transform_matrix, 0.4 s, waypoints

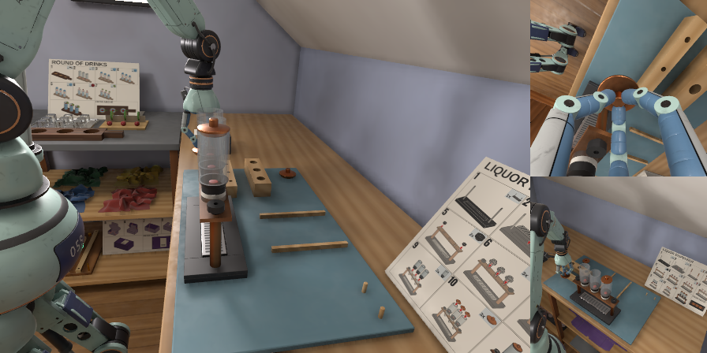R 349 217 162, 0 0 -100, 100 0 0, 10, tips 0 -13 146, 11 6 146, -11 7 146. Base. Camera 328 -634 449, 21 89 -41, 98 -20 7
matrix: -0.001 1.000 0.004 0.349 1.000 0.001 0.002 0.217 0.002 0.004 -1.000 0.162; gripper: 0.010; thumb: 0.000 -0.013 0.146; index: 0.011 0.006 0.146; middle: -0.011 0.007 0.146
base: 0.000 0.000 0.000

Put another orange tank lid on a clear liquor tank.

matrix: 0.000 1.000 -0.002 0.352 1.000 0.000 -0.002 0.155 -0.002 -0.002 -1.000 0.310; gripper: 0.000; thumb: 0.000 -0.004 0.141; index: -0.002 -0.002 0.138; middle: 0.000 -0.001 0.139
